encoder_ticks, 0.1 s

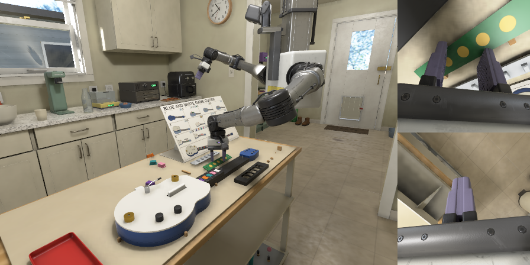R joints 135 72 -116 121 88 -76 -138, 479 -361 398, 52 2 -85, 10 -99 4, 0. L joints 74 48 -101 111 71 -73 -28, 448 218 37, 0 0 -100, 100 -9 0, 43. Torso joints 399. Base. Camera 617 1169 436, -8 -96 -27, -100 9 -3
3585,2864,731,3425,3046,1181,482,0,2886,2592,902,3310,2858,1218,1727,43,399,0,0,2048

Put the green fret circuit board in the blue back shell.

3585,2864,731,3425,3046,1181,482,0,2889,2589,893,3307,2857,1225,1628,43,399,0,0,2048
